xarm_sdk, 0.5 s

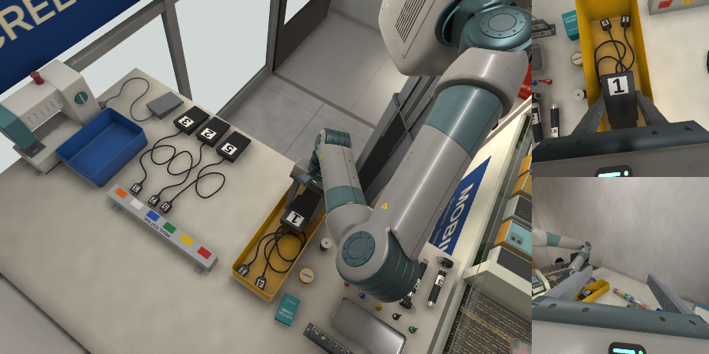R 659 -153 528, 3 99 -13, 99 -4 -14, 128. L 355 309 69, 20 24 -95, 76 -65 -1, 69. Camera 553 672 966, -11 -47 -87, -99 11 6
right.set_servo_cartesian([658.7, -153.1, 527.7, -134.2, -78.9, 42.2])
right.set_gripper_position(850)
left.set_servo_cartesian([355.1, 309.3, 69.1, -179.6, -18.2, 49.3])
left.set_gripper_position(460)

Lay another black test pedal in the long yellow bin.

right.set_servo_cartesian([658.7, -152.7, 527.7, -134.5, -78.9, 42.4])
left.set_servo_cartesian([392.9, 354.1, 39.1, -179.9, -18.4, 49.3])
left.set_gripper_position(394)
